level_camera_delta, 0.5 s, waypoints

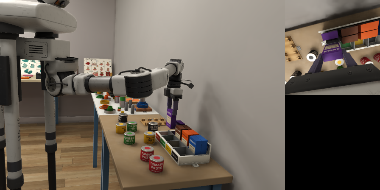R 165 299 1133, 0 100 -1, 27 -1 -96, 59. Base. Camera 452, 1 20 98, 100 -6 0

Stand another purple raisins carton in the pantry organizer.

R521516508495500499498 B500500500
